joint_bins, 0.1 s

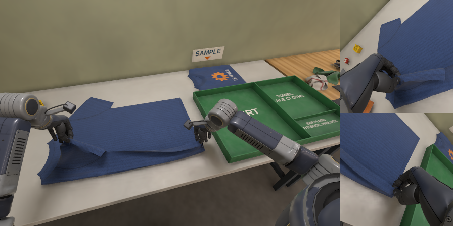R joints 64 58 -88 100 46 -77 35, 475 -254 71, -25 0 -97, 97 -1 -25, 0, tips 14 51 120, 22 59 126, 3 58 125, -12 51 122, -28 54 109. L joints 33 51 -42 82 31 -97 13, 563 247 149, -25 0 -97, -97 1 25, 0, tips 14 -47 121, 20 -58 125, 4 -57 125, -12 -53 122, -27 -55 109. Torso joints 595. Base. Head -15 45. Camera 113 -21 659, 68 -18 -71, -26 -97 0

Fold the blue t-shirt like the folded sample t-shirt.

125 128 129 124 129 127 128 0 128 128 128 128 128 128 128 128 128 128 128 128 128 128 128 124 130 128 117 128 135 125 0 128 128 128 128 128 128 128 128 128 128 128 128 128 128 128 128 128 128 128 128 128
